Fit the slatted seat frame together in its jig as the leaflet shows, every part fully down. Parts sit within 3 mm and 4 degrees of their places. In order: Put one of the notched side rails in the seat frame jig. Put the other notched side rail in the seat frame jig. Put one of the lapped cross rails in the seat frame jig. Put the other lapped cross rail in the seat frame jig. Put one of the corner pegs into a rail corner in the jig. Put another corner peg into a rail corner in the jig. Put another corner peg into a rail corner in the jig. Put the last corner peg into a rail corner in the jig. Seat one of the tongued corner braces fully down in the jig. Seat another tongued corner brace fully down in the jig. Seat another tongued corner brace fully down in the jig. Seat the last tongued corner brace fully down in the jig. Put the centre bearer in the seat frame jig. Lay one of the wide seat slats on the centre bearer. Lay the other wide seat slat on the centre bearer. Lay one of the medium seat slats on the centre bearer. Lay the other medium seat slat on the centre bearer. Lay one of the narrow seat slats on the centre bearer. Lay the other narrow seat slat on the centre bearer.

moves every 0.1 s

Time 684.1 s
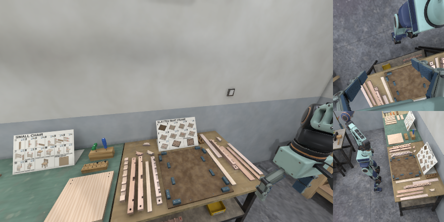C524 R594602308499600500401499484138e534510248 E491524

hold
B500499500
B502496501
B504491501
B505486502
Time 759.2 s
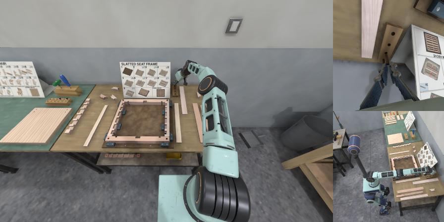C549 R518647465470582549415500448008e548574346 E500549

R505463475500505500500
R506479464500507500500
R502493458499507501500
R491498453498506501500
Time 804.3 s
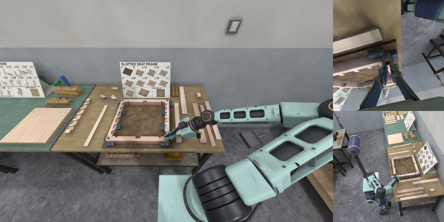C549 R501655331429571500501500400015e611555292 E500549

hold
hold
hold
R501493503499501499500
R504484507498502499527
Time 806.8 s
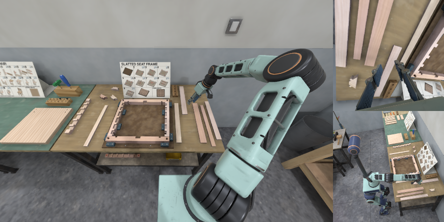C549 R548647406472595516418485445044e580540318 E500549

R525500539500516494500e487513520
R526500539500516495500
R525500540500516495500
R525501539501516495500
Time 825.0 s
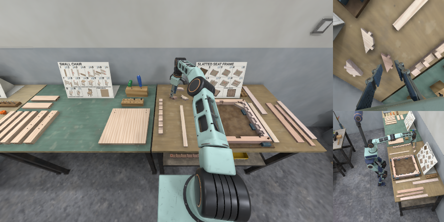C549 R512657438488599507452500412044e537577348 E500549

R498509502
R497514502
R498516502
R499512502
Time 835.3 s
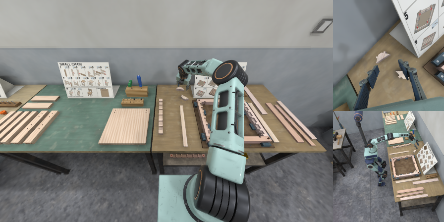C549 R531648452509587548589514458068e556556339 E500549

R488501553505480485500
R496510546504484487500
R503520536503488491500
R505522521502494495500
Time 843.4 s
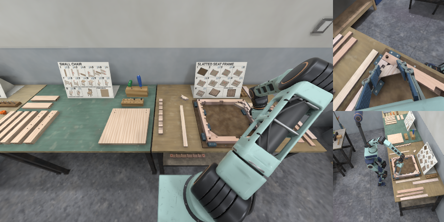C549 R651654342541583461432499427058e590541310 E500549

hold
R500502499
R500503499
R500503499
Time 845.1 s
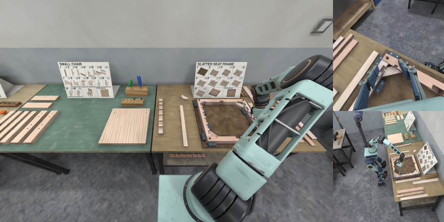C549 R651650343540584462429502430068e589538308 E500549

R499492501513517498500
R499498502514519499500
R499500502514520499500
R499500502513521499500
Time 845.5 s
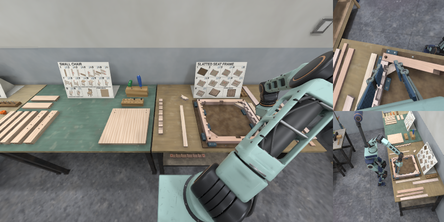C549 R650648343533589468414514450040e589535304 E500549

R499499502513521500500e505496489
R499499501513522500500
R499500501513522501500
R498500502512522501500
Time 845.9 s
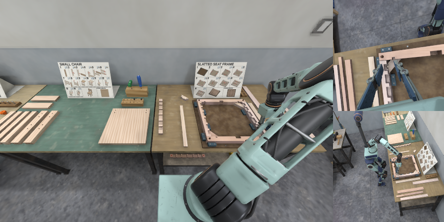C549 R649648344523595478403521489039e591533300 E500549

R499500502511523502500
R499500501510523503500
R499502502510523503500
R498503502510522503500
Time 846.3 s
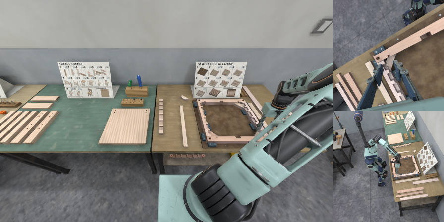C549 R649648345513598487405516526039e592533296 E500549

R498504501509521504500
R499505501507521504500
R500506501507521505500e509505492
R499505502506519505500e509505491
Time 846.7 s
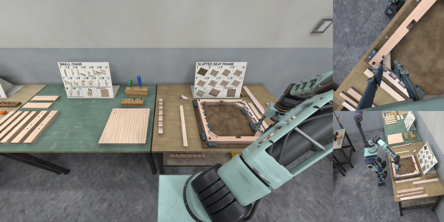C549 R648650345504600495417506556039e595533293 E500549

R499504500505515504500
R499503501503510502500
R500501500501505501500
hold
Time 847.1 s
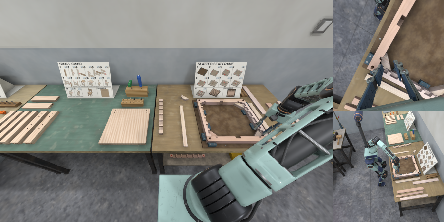C549 R648651346500600500428500569039e597534292 E500549

hold
R495506504
R492511506501500500500
R494516505
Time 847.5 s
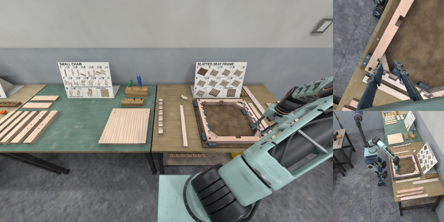C549 R647653347500600500428500569039e597535293 E500549

R498517502
R499514500
R500509500
R500504500
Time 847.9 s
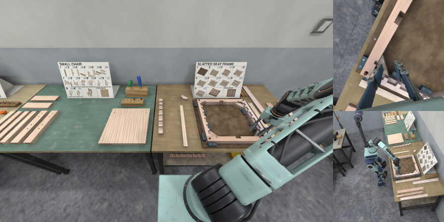C549 R646659348500600501428500569039e598537294 E500549

hold
hold
R500493500
R498482502500499500505
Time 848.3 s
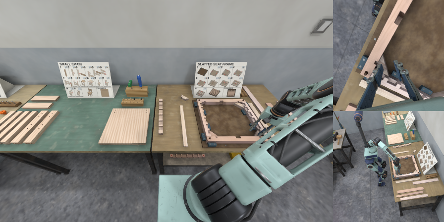C549 R645658347500600500428500569039e598537294 E500549

R486473512501494500500
R472474523501488501500
R463483532500484501500
R460493535501483501500
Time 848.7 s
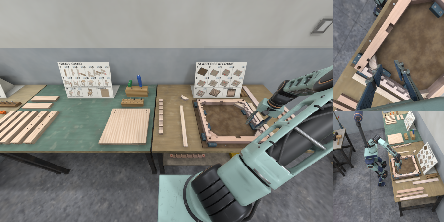C549 R636648356500600501418499558044e592531295 E500549

R457499536501482501500
R457500536501481501500
R457500537501481501500e493504514
R457500537502482501500
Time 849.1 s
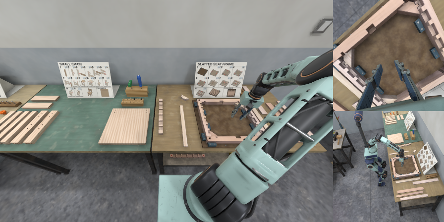C549 R616648371498600502405497532044e587531302 E500549

R458500535502482501500
R456500537502481501500
R458500536502481501500
R457500537502482501500
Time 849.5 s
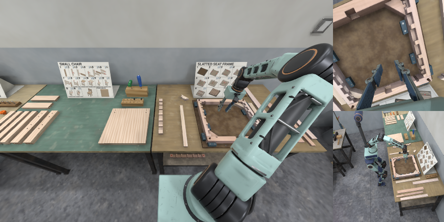C549 R598648387496600504400495505044e583534310 E500549

R458500536502482500500
R457500536503482500500
R458500536503482501500
R458500535503482501500
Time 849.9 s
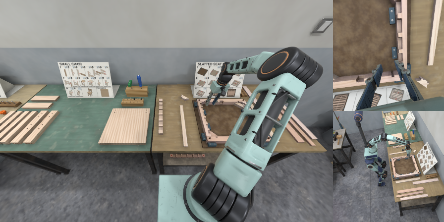C549 R579648402494600505403495477044e578540320 E500549

R457501536503482500500
R456500536503482500500
R457500536503482500500e484523524
R459500536503482499500
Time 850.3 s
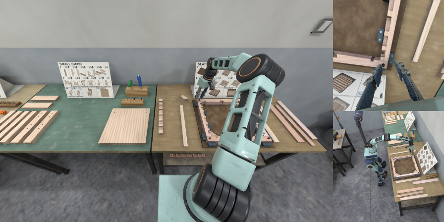C549 R560648417492599507413496452044e570548330 E500549

R458502536503481499500
R457504536503482500500
R462511532503484500500
R468518527503486500500
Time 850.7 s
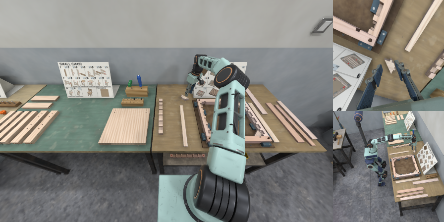C549 R542650432490599508429498430044e558562341 E500549

R480520517503492500500
R492517508502497499500
R500509502
hold
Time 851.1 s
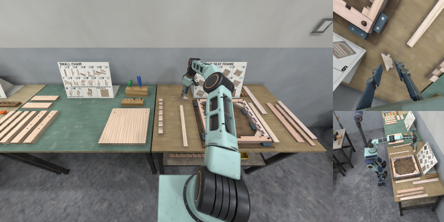C549 R536656437490599509435500424044e553570345 E500549

hold
R500500500
hold
R500505500500500501500
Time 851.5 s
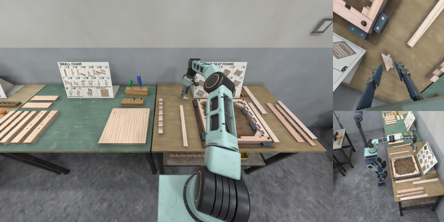C549 R537657437490599509434500425044e553570344 E500549

R500509500
R500514500
R500515500500499500500
R500512500
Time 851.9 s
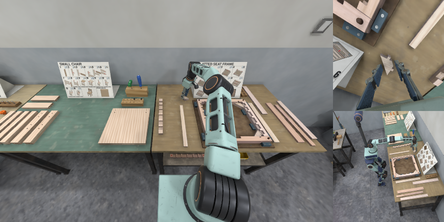C549 R537663436489599509435500424044e553573345 E500549

R500507501
hold
hold
R500500500500500500478
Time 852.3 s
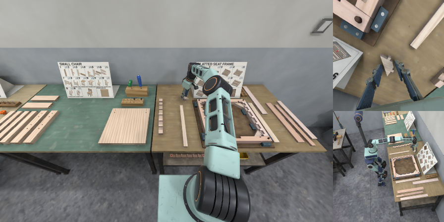C549 R537664437489599509435500424044e553574345 E500549

hold
hold
hold
hold
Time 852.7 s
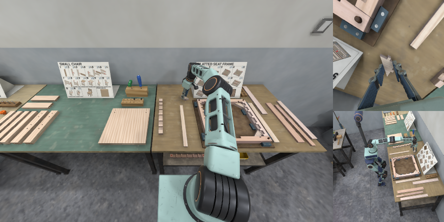C549 R537664437489599509435500424030e553574345 E500549

hold
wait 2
R500489499
R500477499500501500500
R502462499500504500500
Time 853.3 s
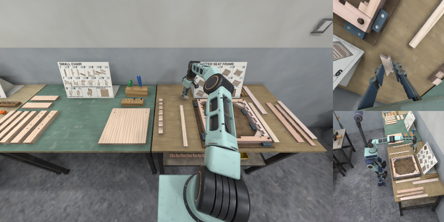C549 R537659437489599509435500424030e553571345 E500549

R504457498499508500500
R506465496498513500500
R506481495498517500500
R507494495498518499500
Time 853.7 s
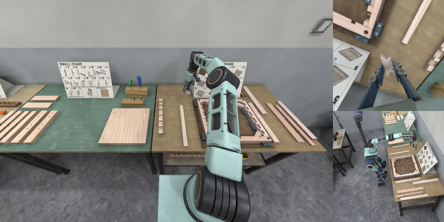C549 R539645435491599509422499438030e553562342 E500549

R508498495499518499500
R507499494499518500500e506491496
R509499494499519500500
R510500494499519500500
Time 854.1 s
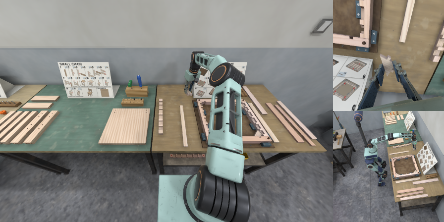C549 R542645433495599510408499462030e555558340 E500549

R509500494499518499500
R510500492499518499500
R511500492500519499500
R514500491500519499500
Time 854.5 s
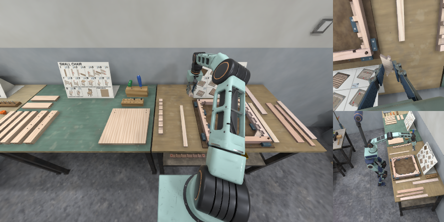C549 R546645430498600510401500485030e556553338 E500549

R515500490500518500500
R516500489500518500500
R517499488500519500500
R517499487500518499500
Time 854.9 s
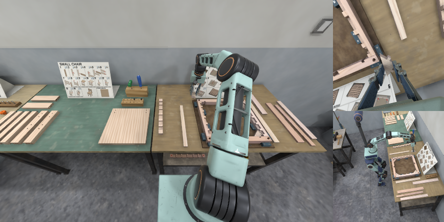C549 R554645425502599510401500517030e557548335 E500549

R519500486501518499500
R521500486501518500500
R522499485501519500500
R522500485501519499500
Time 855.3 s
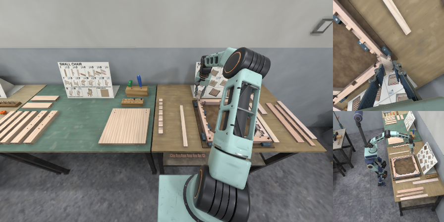C549 R563645419506599510410500544030e559542330 E500549

R521501485501518499500
R521503485501517500500e506492491
R520505486501515500500e506494493
R513509491501511500500e503498497
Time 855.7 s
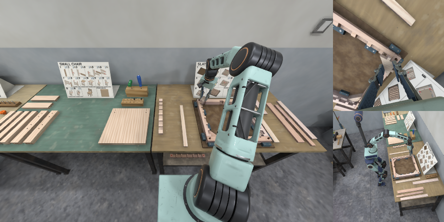C549 R571646413508599510423500563030e561538327 E500549

R506511495500506499500e501501501
R503508498
hold
hold
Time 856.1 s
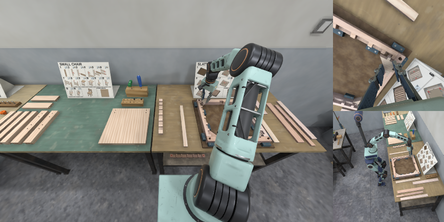C549 R574649412510599510428500569030e561539327 E500549

hold
R500503499501500500500
R500506497
R501506497
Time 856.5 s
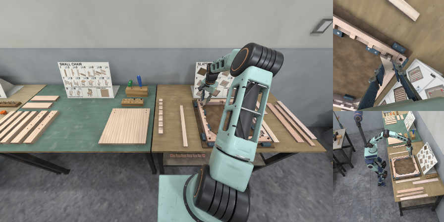C549 R574651411510599511428500569030e561538327 E500549

R501504499
R501504500
R501504500
R500504500
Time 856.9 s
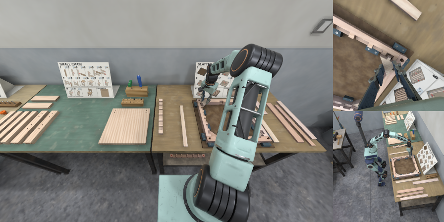C549 R574653411510599511428500569030e562539327 E500549

R500504501
R500503502
R500503503
R499503502
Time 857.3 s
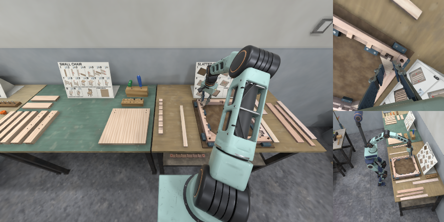C549 R574654411510599511428500569030e562540328 E500549

R499504501
R500504500
R500503500
hold
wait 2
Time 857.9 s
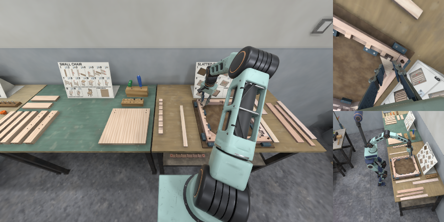C549 R574655412510599511428500569030e562541329 E500549

R500501500500500500510
R500501500500500500509
hold
hold
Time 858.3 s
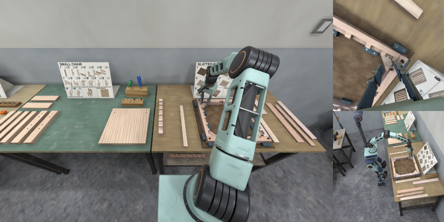C549 R574655412510599511428499569039e562541329 E500549

hold
hold
R502498497
R506496493
